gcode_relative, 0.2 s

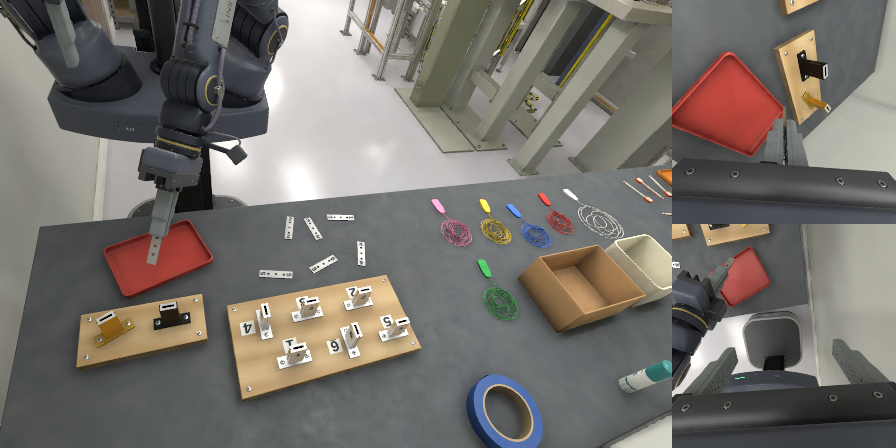R 427 -127 318, 0 0 -100, 0 -100 0, 110. L 527 7 99, 58 -28 -77, 72 -27 64, 2. Camera 930 92 575, -60 31 -73, 24 95 20

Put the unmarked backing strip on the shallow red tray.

T2 G91 G1 X-17.0 Y-2.6 Z-9.2 A-0.8 B-5.9 C-3.7 S0.0
